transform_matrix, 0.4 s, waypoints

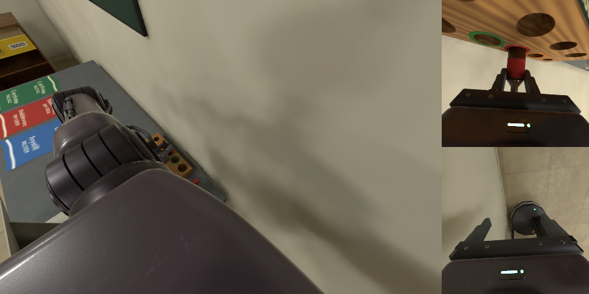R 155 -466 252, 0 0 -100, -100 0 0, 110. L 248 621 96, 72 51 -47, -58 81 0, 37. Base. Head 48 54. Camera 101 55 803, 40 43 -81, 74 -67 0
right matrix: -0.002 -1.000 -0.002 0.155 -1.000 0.002 -0.002 -0.466 0.002 0.002 -1.000 0.252; gripper: 0.110
left matrix: -0.380 -0.580 0.721 0.248 -0.272 0.815 0.512 0.621 -0.884 -0.001 -0.468 0.096; gripper: 0.037
base: 0.000 0.000 0.000
head: 0.830 0.940

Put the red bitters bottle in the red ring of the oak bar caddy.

right matrix: -0.002 -1.000 -0.001 0.155 -1.000 0.002 -0.001 -0.466 0.001 0.001 -1.000 0.252
left matrix: -0.381 -0.580 0.720 0.247 -0.271 0.815 0.513 0.621 -0.884 0.000 -0.467 0.085; gripper: 0.031
